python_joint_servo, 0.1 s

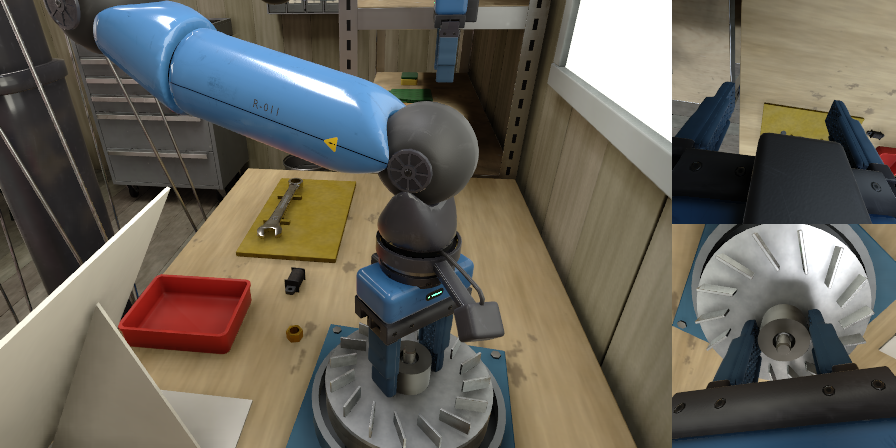R joints 18 31 48 0 -78 -148, 575 -376 77, 0 0 -100, -76 -65 0, 48. L joints -5 33 77 0 -109 5, 616 165 254, 0 0 -100, 0 -100 0, 94. Torso joints 830. Base. Camera 562 -695 424, -15 85 -50, 99 16 -2
right.servo_j([0.313, 0.534, 0.833, -0.001, -1.364, -2.585])
right.gripper.move(0.048)
left.servo_j([-0.094, 0.569, 1.336, 0.000, -1.904, 0.094])
left.gripper.move(0.094)
torso.move(0.830)
base.move(0.000, 0.000, 0.000)

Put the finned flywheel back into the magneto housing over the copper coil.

right.servo_j([0.312, 0.533, 0.830, -0.002, -1.363, -2.583])
right.gripper.move(0.060)
left.servo_j([-0.095, 0.571, 1.332, 0.000, -1.903, 0.095])
